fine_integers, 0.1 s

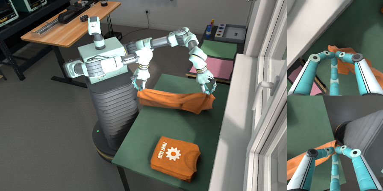R 354 121 226, -2 -24 -97, -100 5 1, 2, tips 0 -10 144, 8 3 144, -8 5 144. L 591 461 226, 26 23 -94, 49 -87 -8, 0, tips 0 9 144, 6 -5 144, -4 -5 143. Base. Camera 1298 -212 1094, -69 26 -68, 42 90 -9
35351,12146,22572,20382,-21332,2345,235,0,-1028,14422,764,333,14400,-767,454,14399,59070,46102,22614,-28463,-7310,-4737,22,0,940,14425,602,-508,14400,-448,-545,14342,0,0,0

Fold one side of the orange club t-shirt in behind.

36078,11483,24062,20730,-21006,2800,817,0,528,13460,-1359,-788,12776,1272,-787,12832,58578,46223,24038,-28446,-7913,-4940,974,0,-707,13448,-1398,797,12827,1336,780,12816,-8,-4,-1
